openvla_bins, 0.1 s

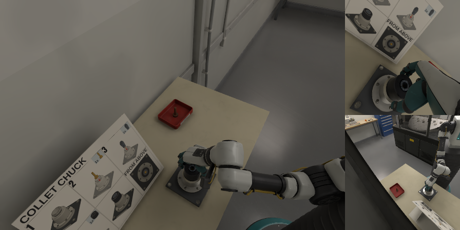R 74 203 768, 4 65 76, -82 -41 40, 67, tips 15 6 125, 24 88 125, 6 87 125, -10 41 62, -22 40 57. Base. Camera 815, -3 -65 -76

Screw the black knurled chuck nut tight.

128 128 128 127 101 97 178 128 129 128 128 128 128 128 128 128 128 127 129 128 128 128 128 128 128
